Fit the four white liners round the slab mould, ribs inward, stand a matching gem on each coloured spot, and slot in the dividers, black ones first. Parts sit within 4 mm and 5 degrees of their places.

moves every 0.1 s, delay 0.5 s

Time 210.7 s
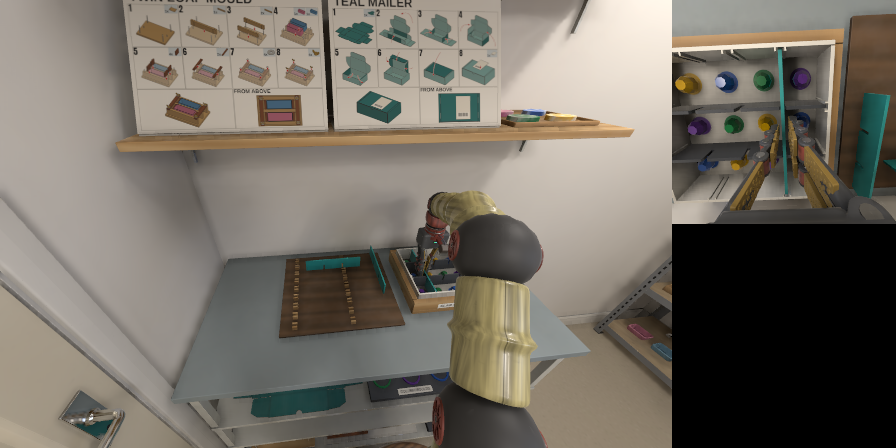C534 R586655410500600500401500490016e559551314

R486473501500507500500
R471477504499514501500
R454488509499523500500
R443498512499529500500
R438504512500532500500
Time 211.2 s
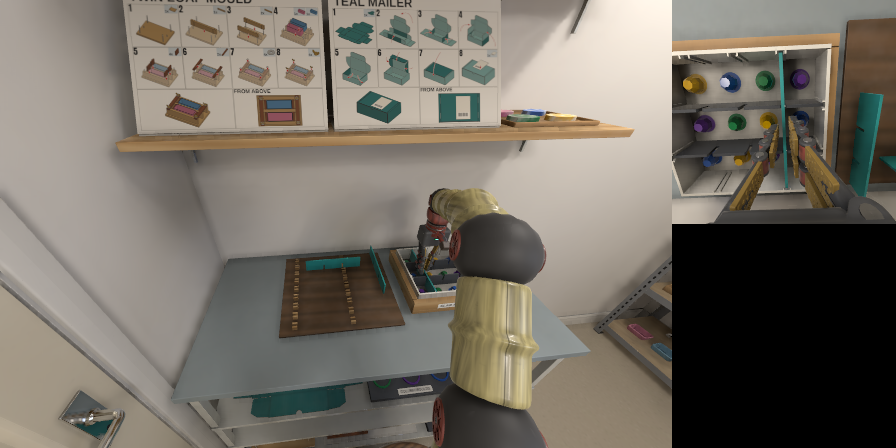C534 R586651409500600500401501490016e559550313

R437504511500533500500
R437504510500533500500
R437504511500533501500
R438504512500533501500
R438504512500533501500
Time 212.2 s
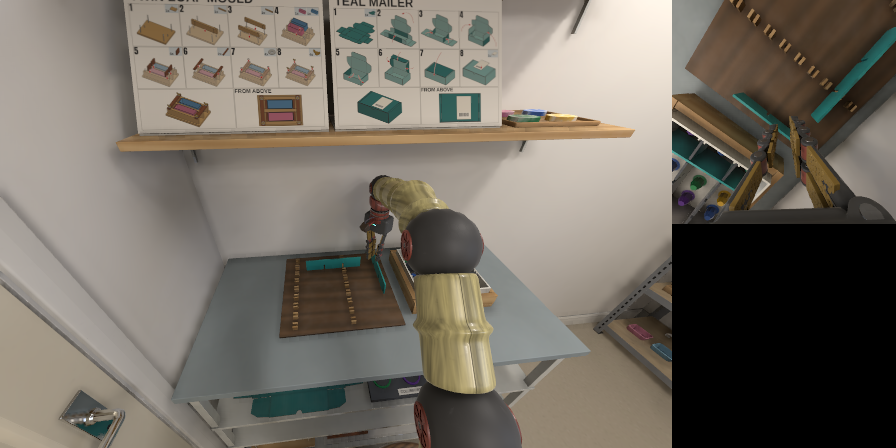C534 R538646420501600500430501571019e541552318

R476501504500513501500
R488500502501507501500
hold
hold
hold
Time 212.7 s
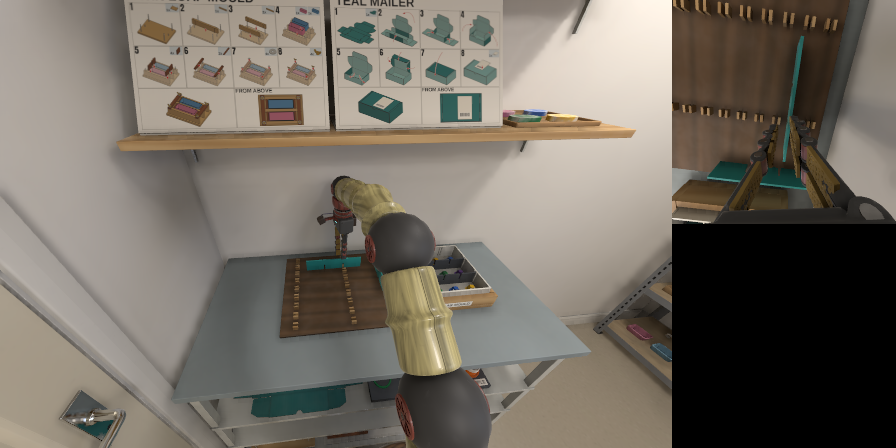C534 R508649426501600500476500597019e529558325

hold
hold
R502498499
R503498499
hold
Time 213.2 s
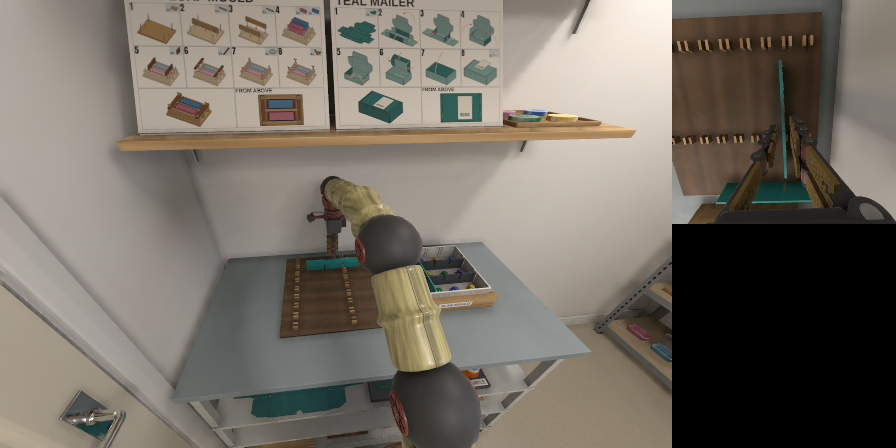C534 R501650428500600500489500599019e526560327

hold
hold
R502508499
R502517499
R502521498
R501516499500500500481
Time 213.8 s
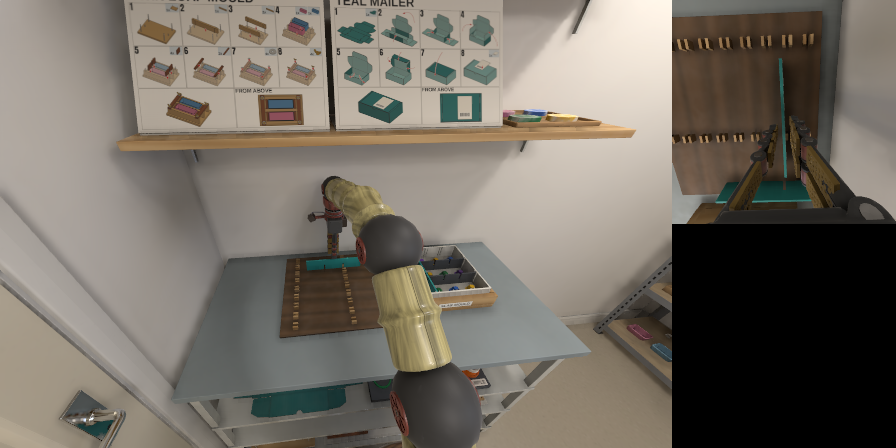C534 R502650428500600500489500599019e526560327

R501509499
R501503499
R501500499
hold
hold
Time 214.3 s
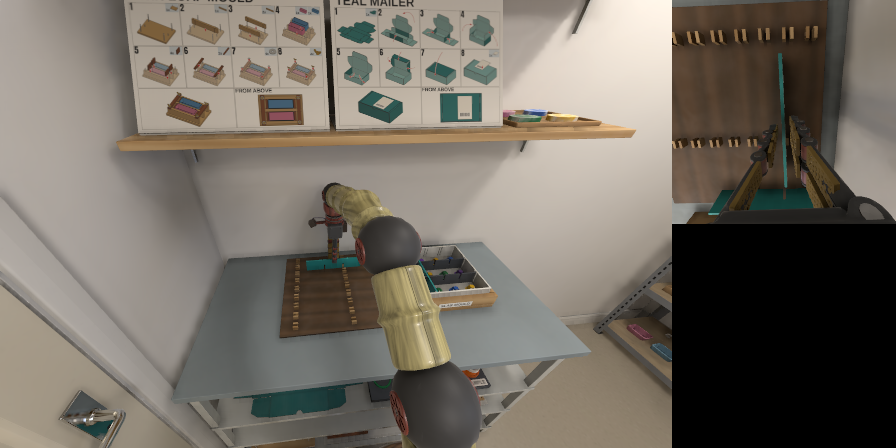C534 R502656427500600500489500599019e526561328

hold
hold
hold
R501488499
R501477499
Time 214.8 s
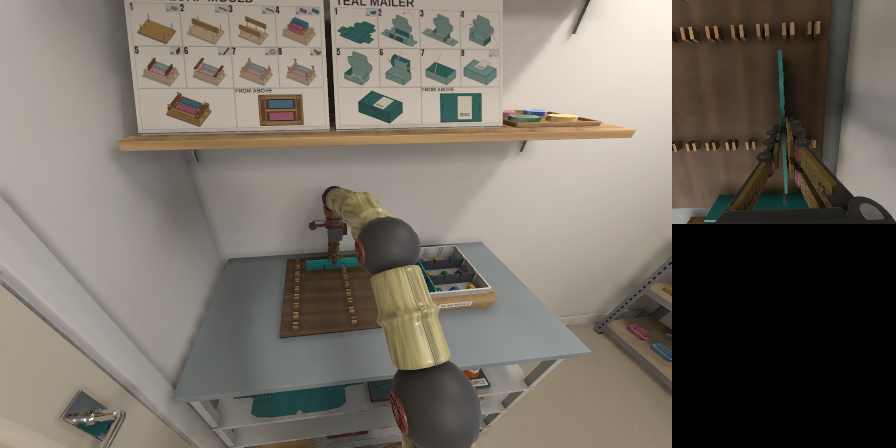C534 R502659428500600500489500599005e526562328

R501464499
R502457498
R509453498500496500500
R520457496500491500500
R540473493500483500500
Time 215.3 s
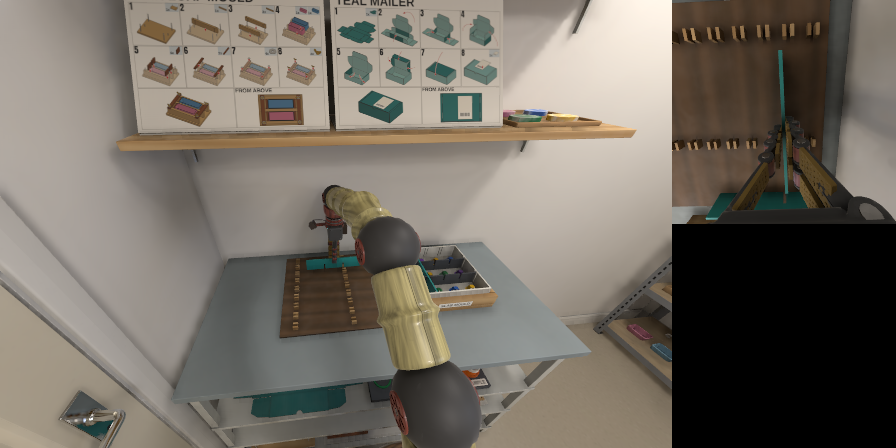C534 R502656427500600500489500599004e526562328

R557489491500476500500
R566499489500472501500
R567500489500470500500
R567500489500470499500
R566500488500470499500
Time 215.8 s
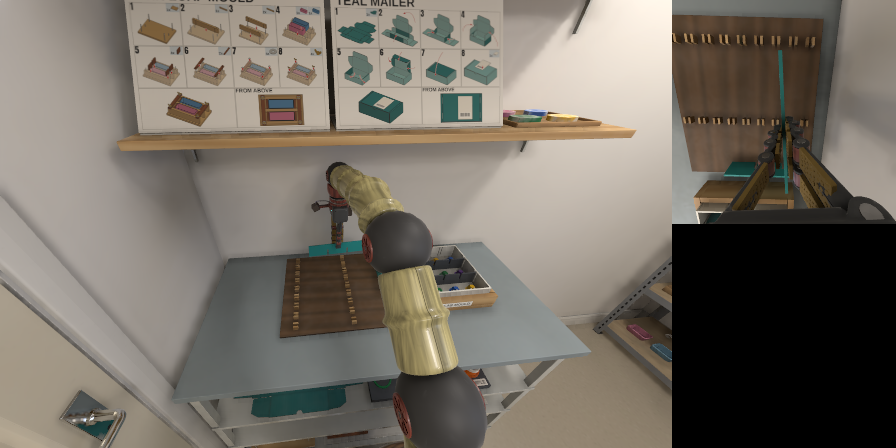C534 R508636427500600501480499598004e529556324

R566500489500471500500
R566500489501471499500
R566499489501470499500
R565499488501470499500
R565500488501470499500
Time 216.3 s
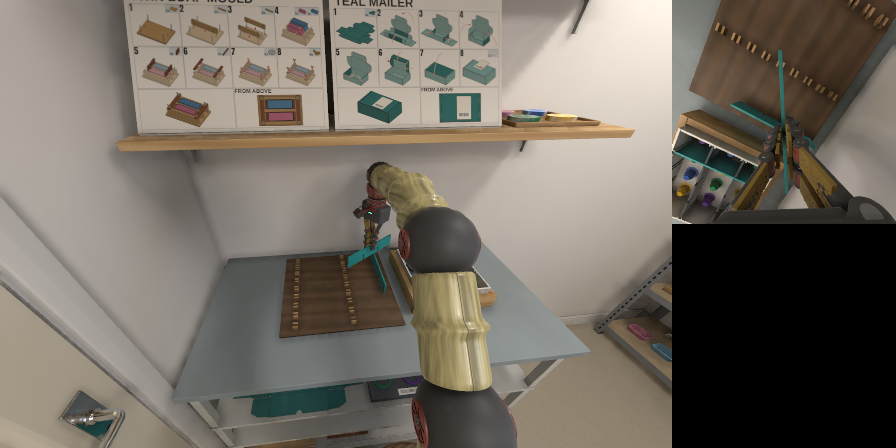C534 R541636421499600500435499576004e541551318

R564500488502471498500
R558500490502474498500
R550499491503477498500
R537499493503483499500
R524498495503488499500
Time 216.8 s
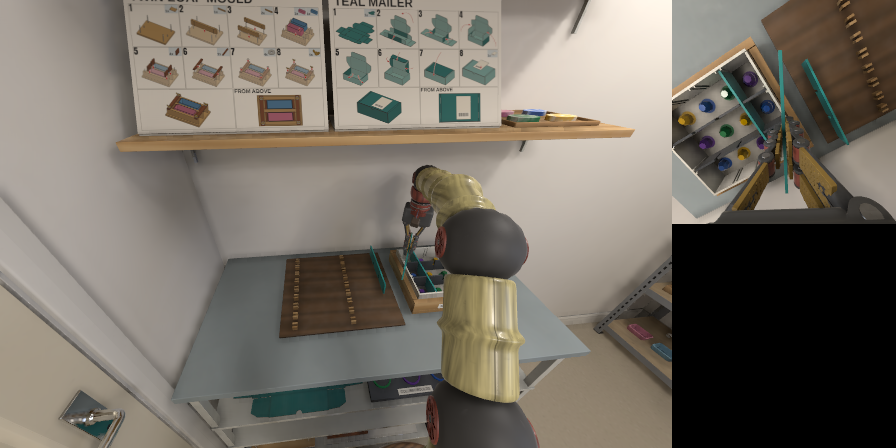C534 R571636416499600501407499537004e553549314

R510498497
R502498499
hold
hold
hold
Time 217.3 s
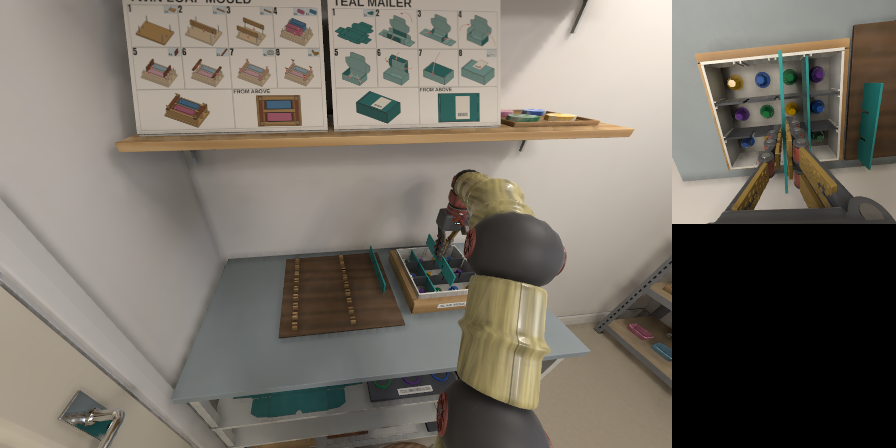C534 R600637411499600504400500493004e563550312

hold
R499498498
R498497498
R498497498
hold
hold
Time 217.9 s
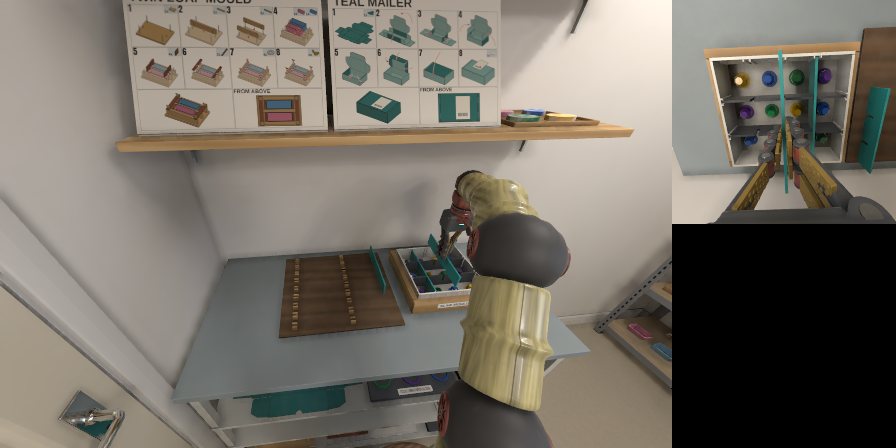C534 R602637411500600505401501490004e564550311

hold
R499505498
R500512498
R500512499
R500506499
R499502497
R499501495
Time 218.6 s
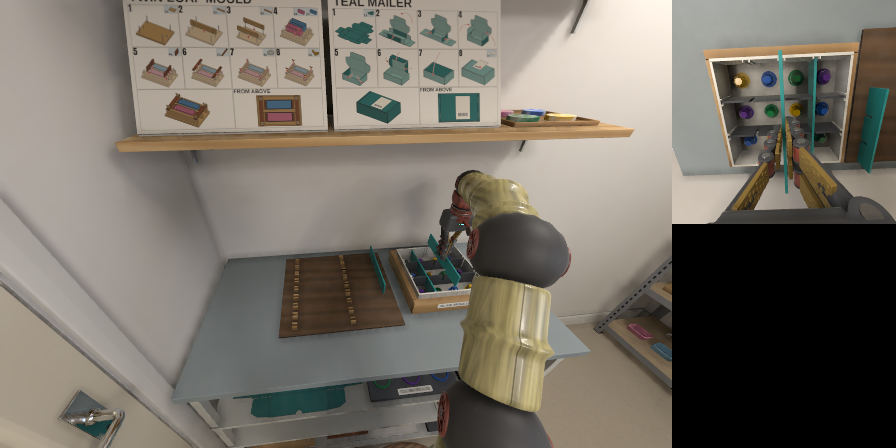C534 R602637411500600505401501490004e564549311

R499503497
R500508499499500500500
R500512501497500500500
R499515502495500499500
R499518501
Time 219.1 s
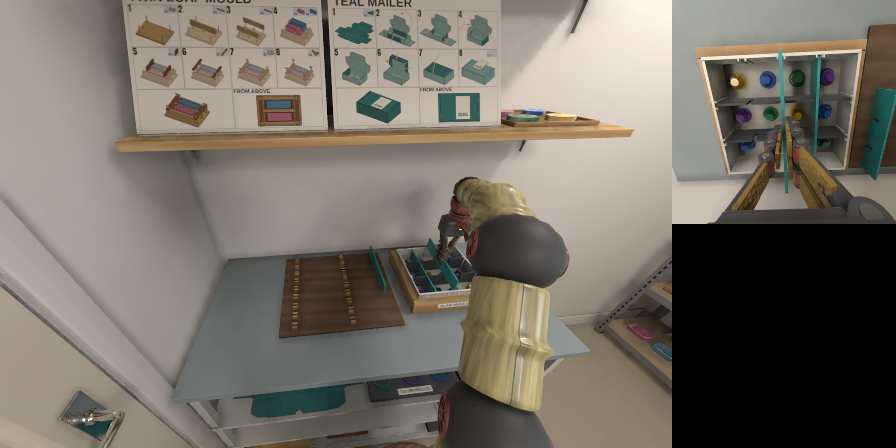C534 R602642410500600505401501490004e564550311

R499519499
R500515498
R500509498
R500504498
hold
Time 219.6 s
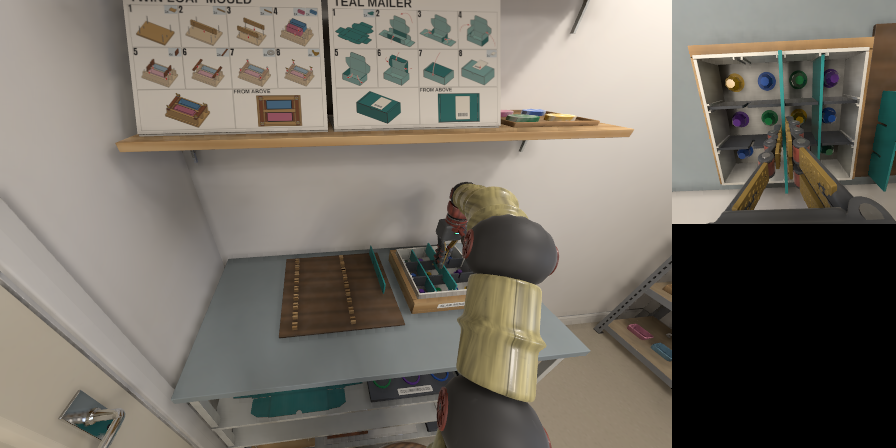C534 R602648411501600500401501490004e565553315

hold
R500499499500500500510
hold
hold
hold
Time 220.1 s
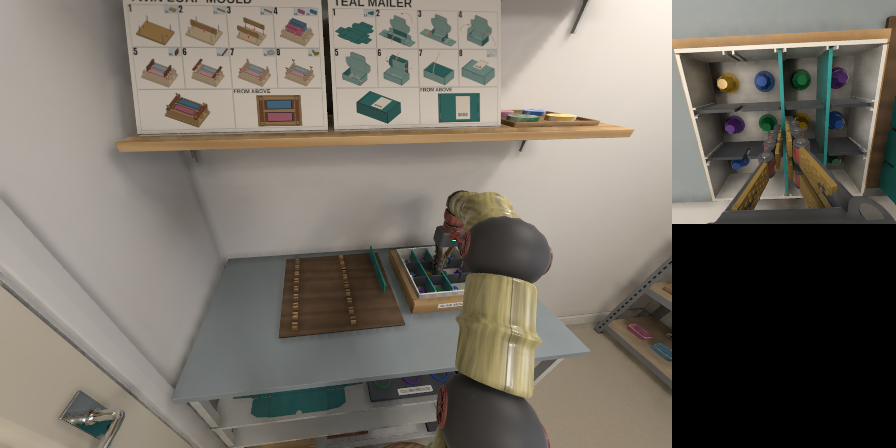C534 R602655411501600500401501490004e566555317

R499498499
hold
R499497499
R499492499
R499486499
R499478498
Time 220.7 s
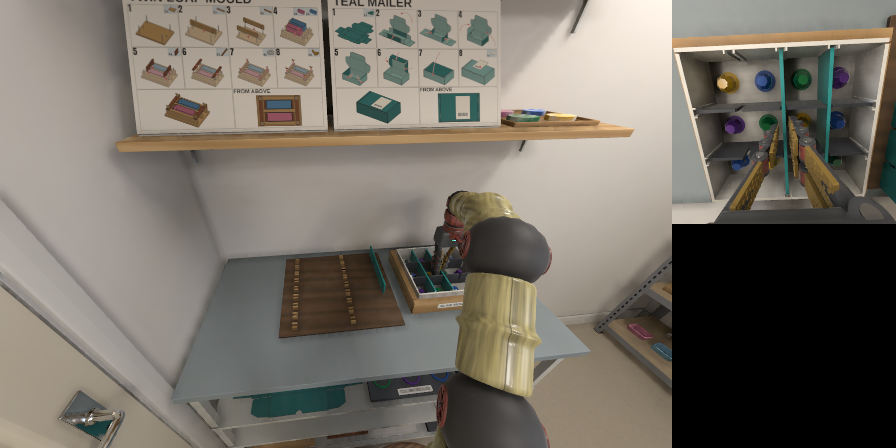C534 R602655411501600500401501490016e566555317

R497474499500500500503
R485474501
R470480504500500501500
R454491507
R446500509
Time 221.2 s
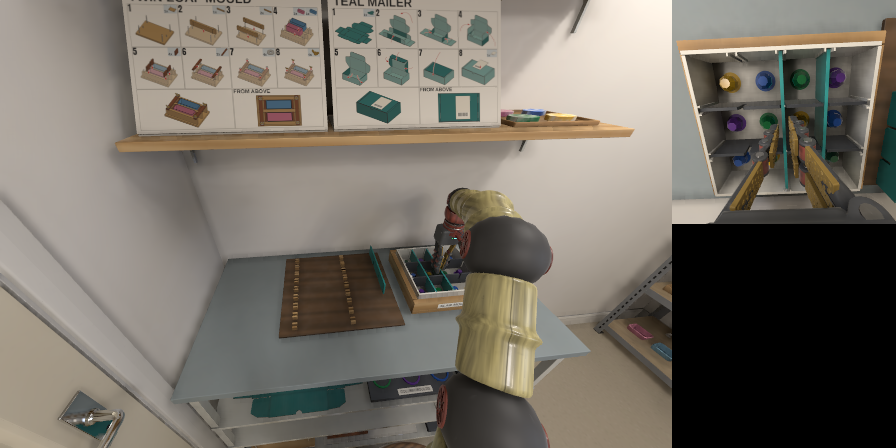C534 R602652411501600500401501490016e565554317

R441506509
R441506508
R441507508
R442506508
R447506508
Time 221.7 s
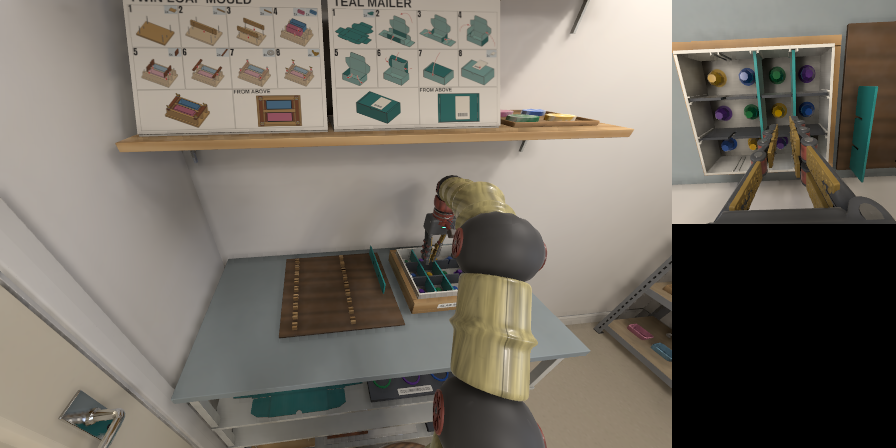C534 R588643414500600500401500490019e561551315

R454504507
R466503505
R478501502
R490500500
R497499499
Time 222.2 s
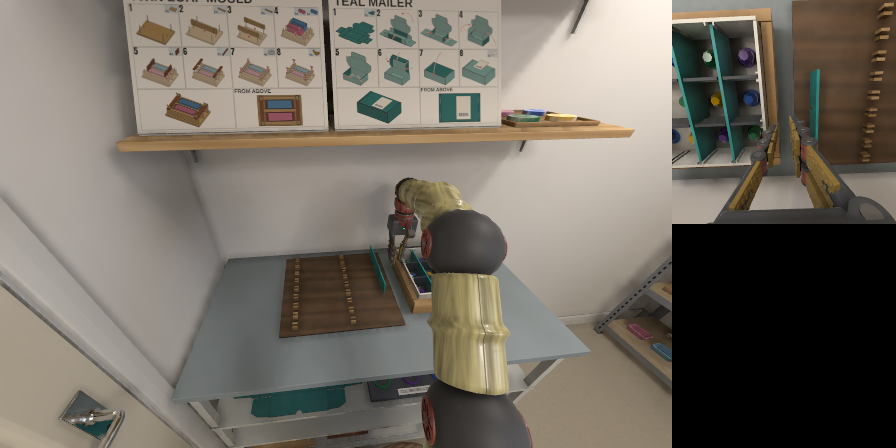C534 R558648419500600500401500490019e550552317

hold
hold
R500498499
R500499499
R500508499
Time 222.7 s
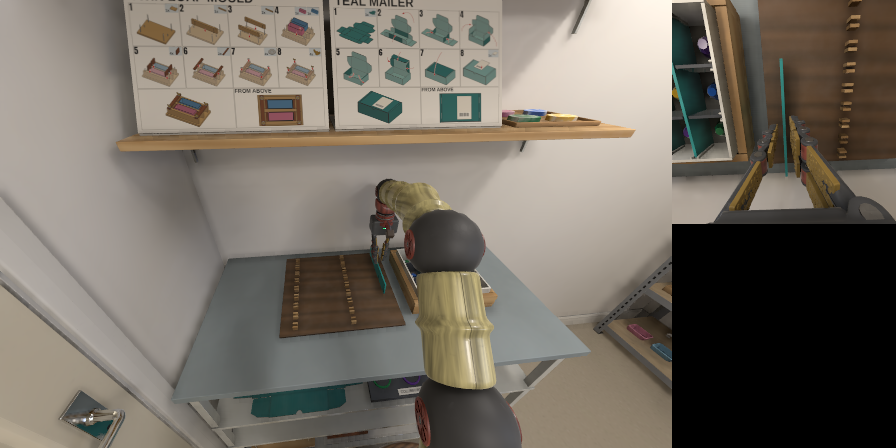C534 R546649421500600500401500490019e544553319

R500517500
R499521500
R499516499500500500481
R500509498
R500503499
hold
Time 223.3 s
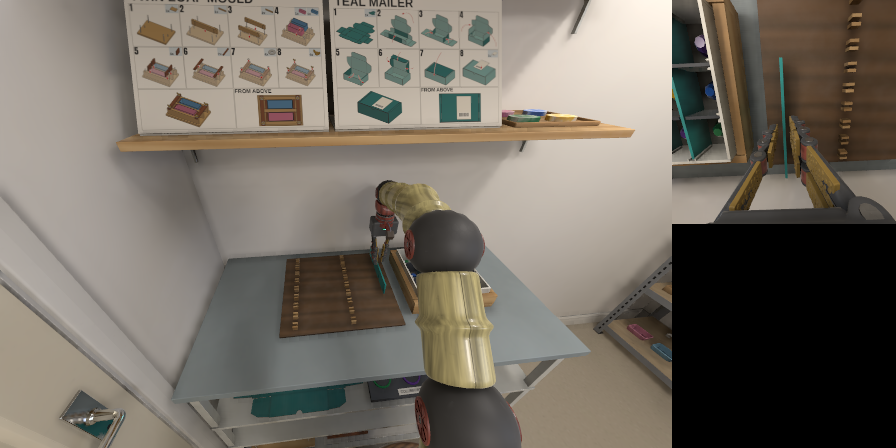C534 R546652421500600500401500490019e544553320

hold
hold
hold
hold
hold
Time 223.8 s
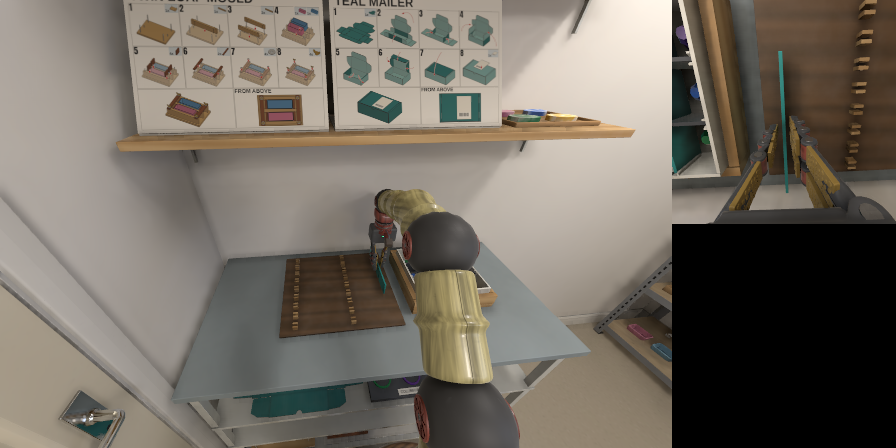C534 R545659421500600500401500490017e544555322

R500488498
R500478498
R500468499
R500465499
R504458498
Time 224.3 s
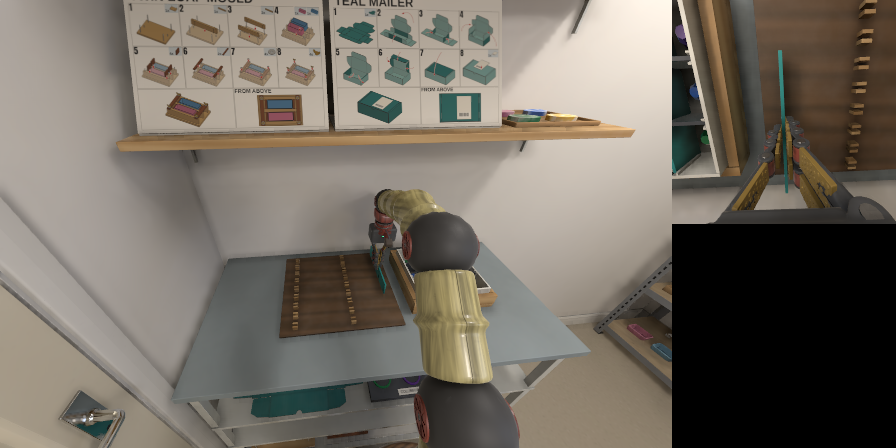C534 R545659421500600500401500490004e544555322

R512455497
R533467495
R554485492
R566497491
R569499492
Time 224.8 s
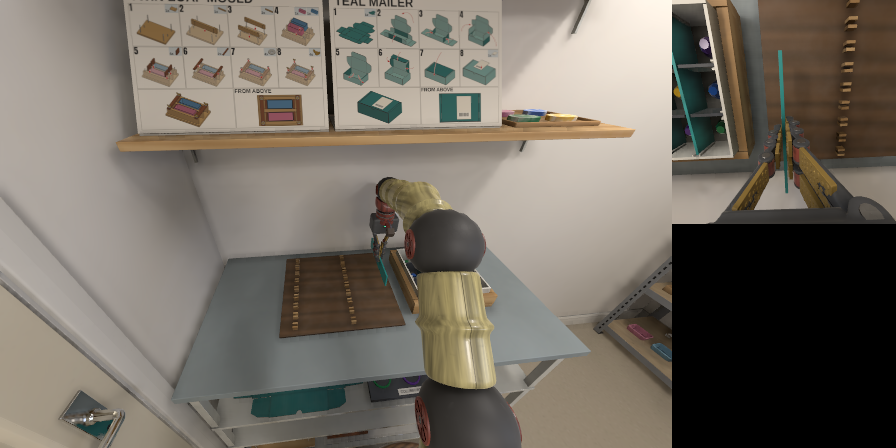C534 R546646421500600500401500490004e544553319

R567500492
R566501491
R566501490501500499500
R566500490502499499500
R560499491503500499500
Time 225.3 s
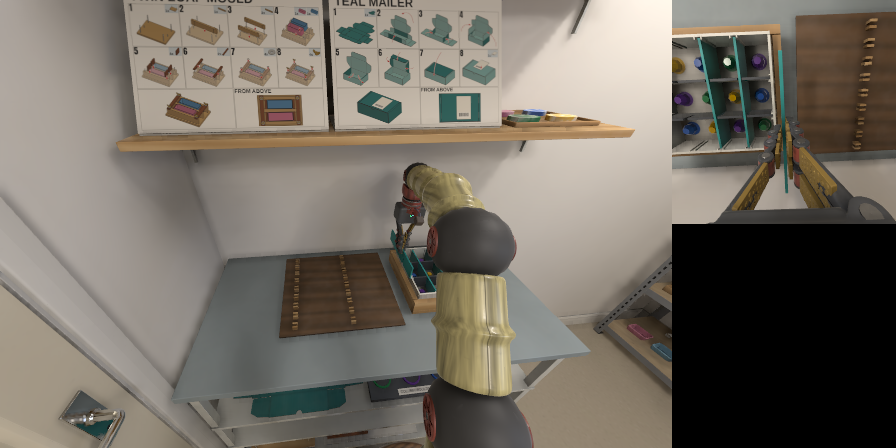C534 R568635418499600500401499490004e551550316

R551500493503500499500
R537500495503500499500
R524499497503500499500
R511499497
hold
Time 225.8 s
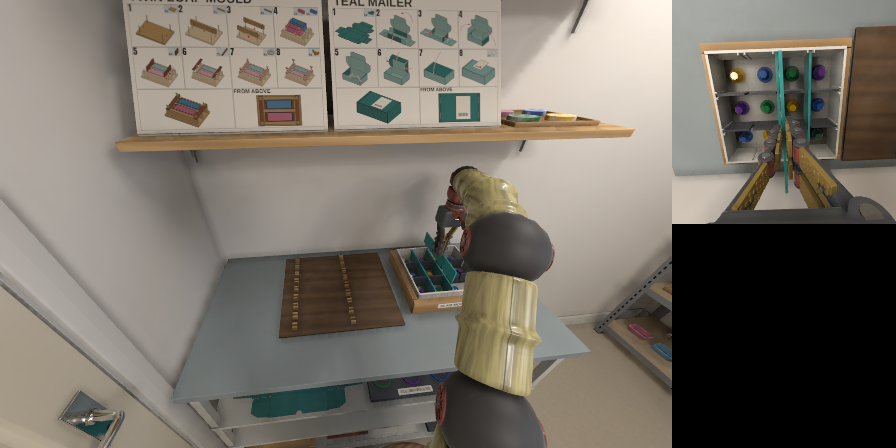C534 R603636414499600501401499489004e565552316

R499498499500500499500
hold
R499498499499500500500
R499498498495500499500
R499500499490500499500
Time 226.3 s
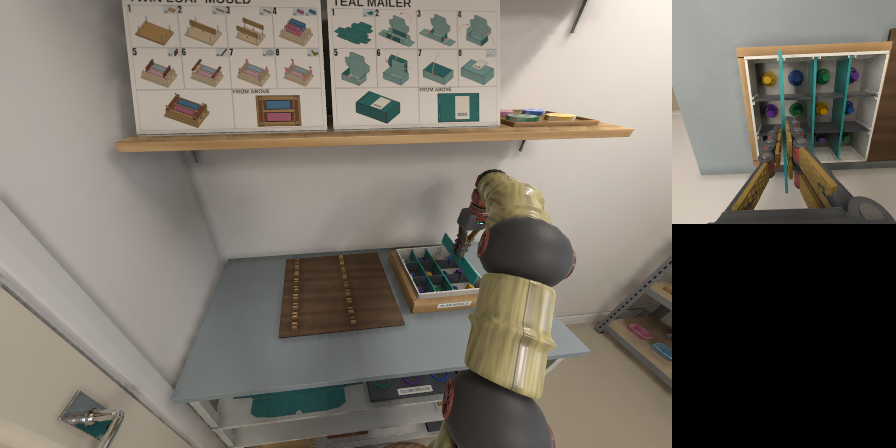C534 R617637412499600505401500490004e571554315

R499506500492500499500
R499512500
R500509497
R499504497
R499501500
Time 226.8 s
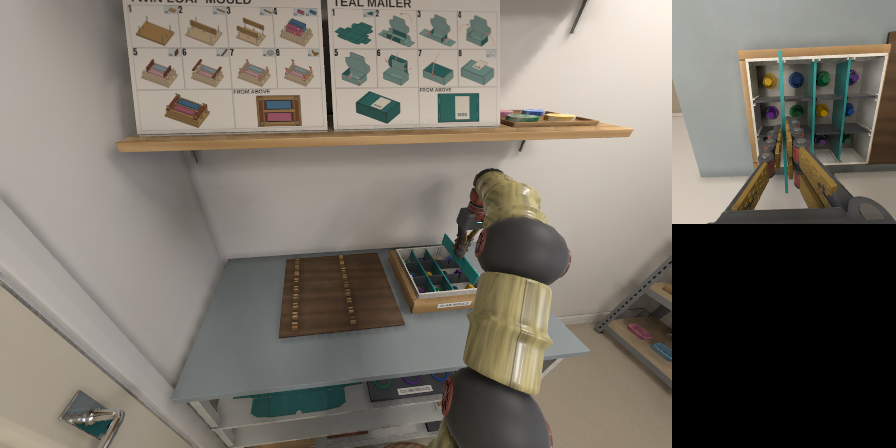C534 R617637413501600501401501490004e572555317

R499501502
R499500502
R499499500
R499502499
R500506498501500500500
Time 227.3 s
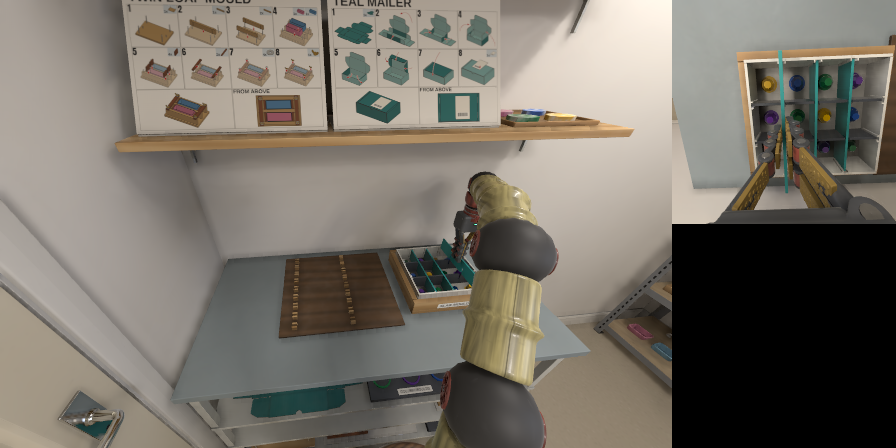C534 R617642413501600496401501490004e573558321

R500512497503500500500
R500515496505500500500
R500518496504500500500
R500518498
R500516500
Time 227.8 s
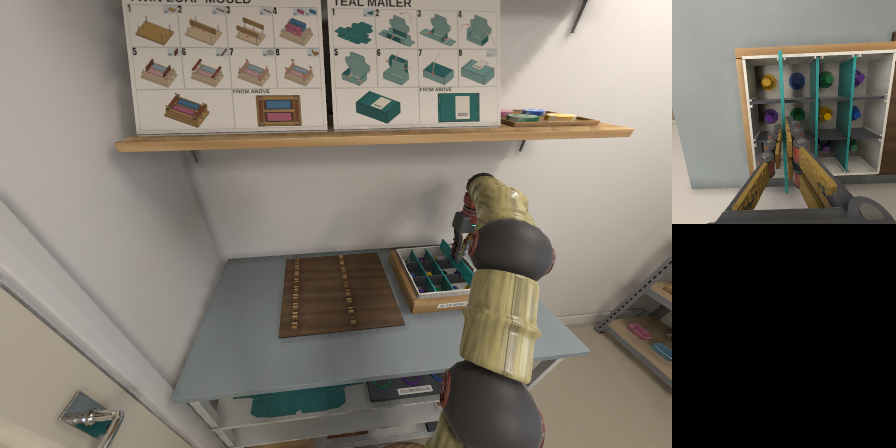C534 R617643414501600496401501490004e573559322

R500511500
R500504499
hold
hold
R500498499
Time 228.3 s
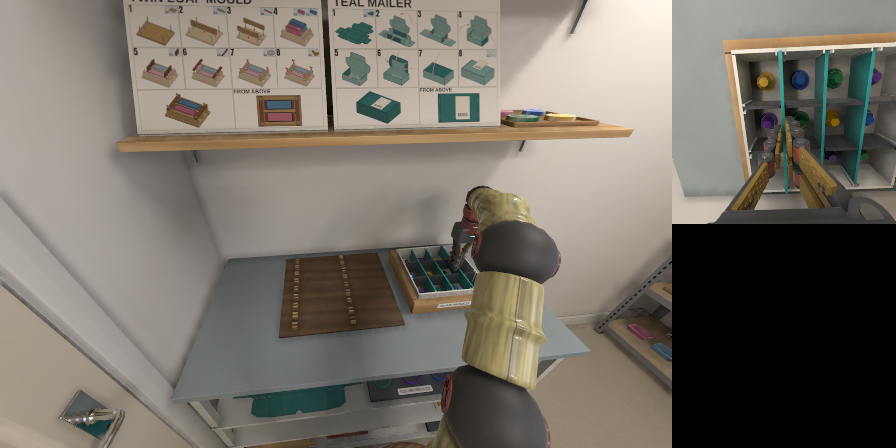C534 R618653413501600500401501490004e573558320

hold
hold
hold
R500498499500500500510
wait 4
R498497498
R498495498
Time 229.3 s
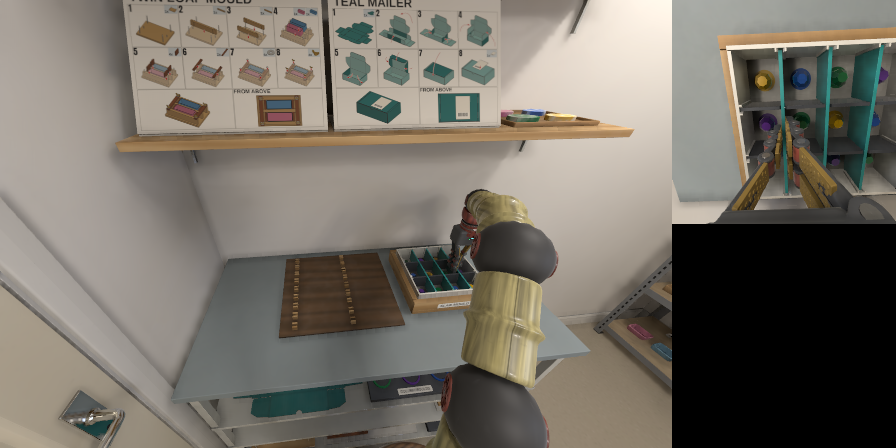C534 R618655413501600500401501490004e573559321

R499491498
R500485498
R500478498
R496473497501500500540
R488471492500500500540
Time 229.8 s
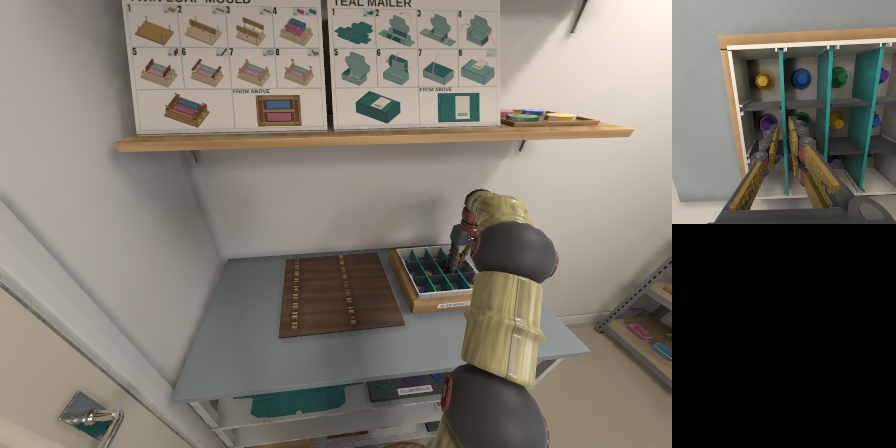C534 R617655413501600500401501490016e573559321

R479471487500500501540
R471470482500500501540
R468471480500500500540
R469474481499500500537
R474479485
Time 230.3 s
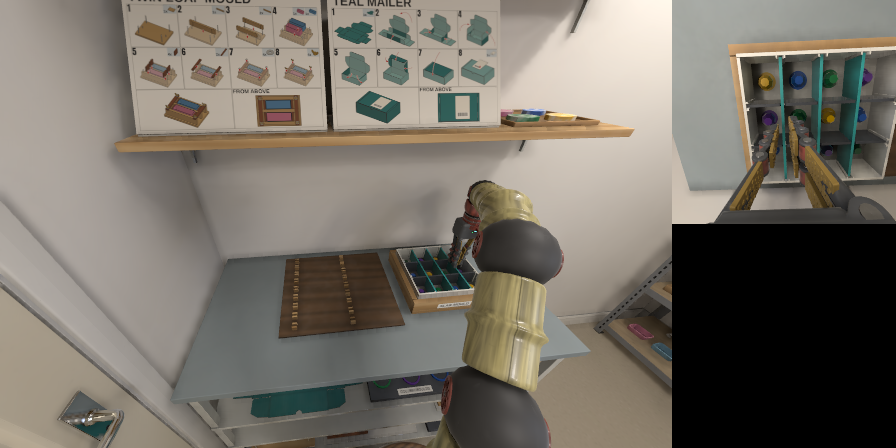C534 R616646412501600501401501490016e572557319

R483486489
R490491493
R495495496
hold
hold
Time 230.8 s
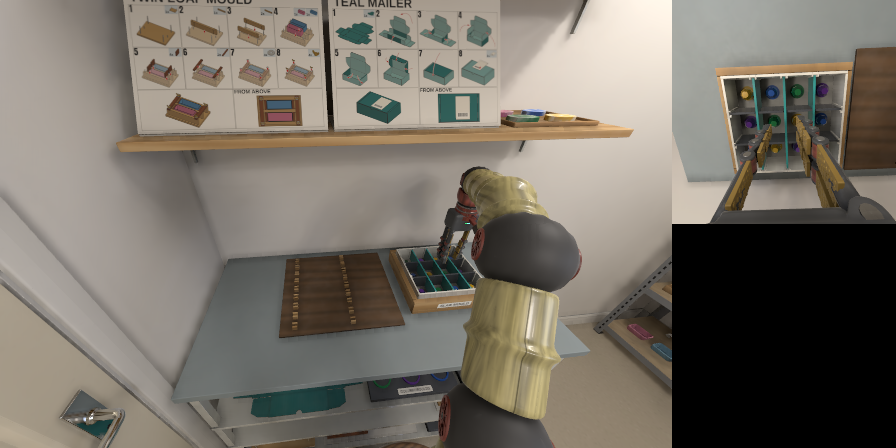C534 R602632404500600501401501490044e564548309

hold
hold
hold
hold
hold
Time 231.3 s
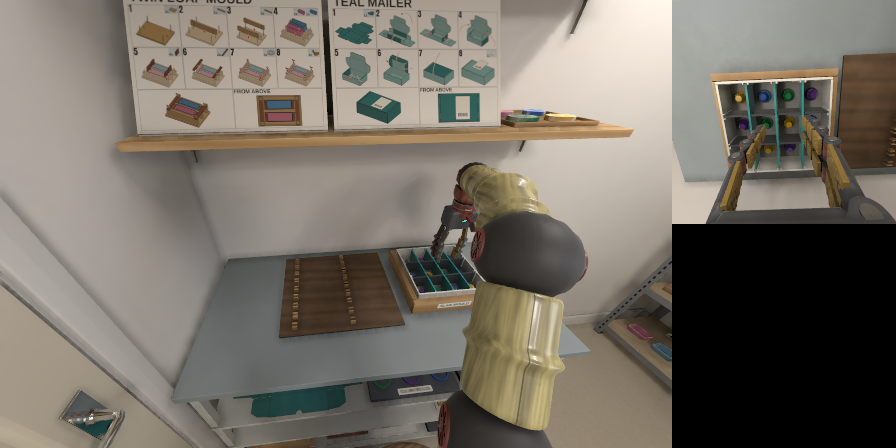C534 R599629402500600500401500490060e561545305

hold
hold
hold
hold
hold
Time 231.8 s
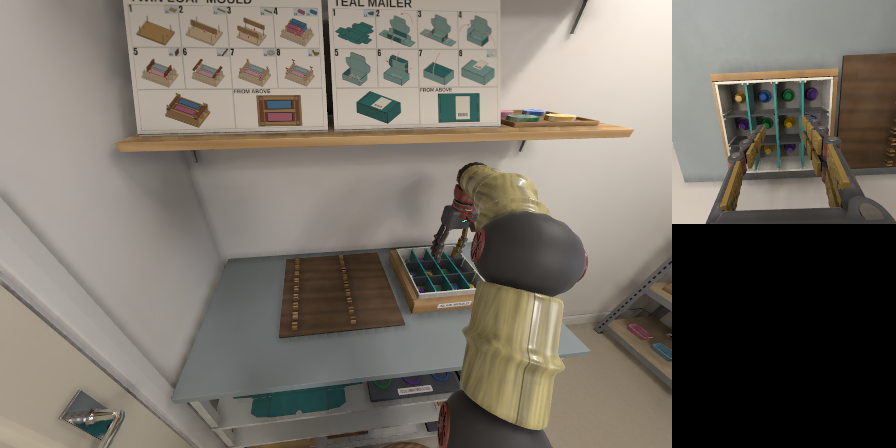C534 R599629402500600500401500490060e561545305

hold
hold
hold
hold
hold
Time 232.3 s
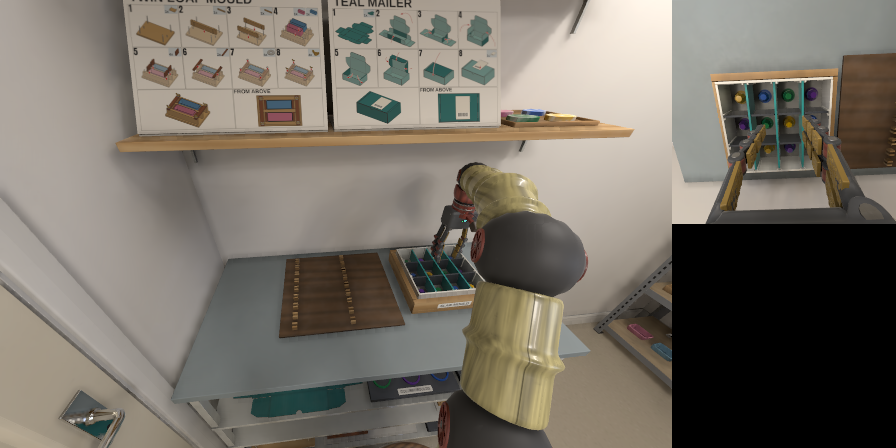C534 R599629402500600500401500490060e561545305

done
